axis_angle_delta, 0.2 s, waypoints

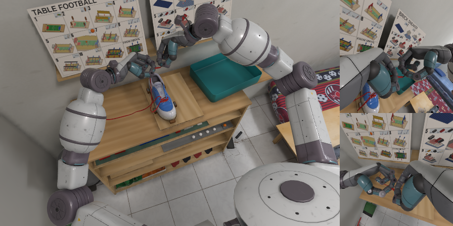R 779 71 1201, -30 58 -76, 94 6 -33, 0, tips 24 50 134, 28 65 136, 9 56 78. L 787 94 1182, -27 -85 -44, -95 30 0, 0, tips 23 -50 133, 28 -64 136, 9 -56 79. Base. Camera 176 271 1826, 51 -20 -84, -37 -93 0

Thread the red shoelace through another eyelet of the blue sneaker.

right position: 0.0 0.0 0.0; thumb: 0.2 1.1 -0.6; index: 0.3 -1.2 -0.8; middle: 0.0 -0.1 0.0
left position: 0.0 0.0 0.0; rotation: -0.98 0.17 -0.06 0.1; thumb: 0.3 -1.0 -0.5; index: 0.3 1.1 -0.7; middle: 0.0 0.0 0.0
base: 0.0 0.0 0.0
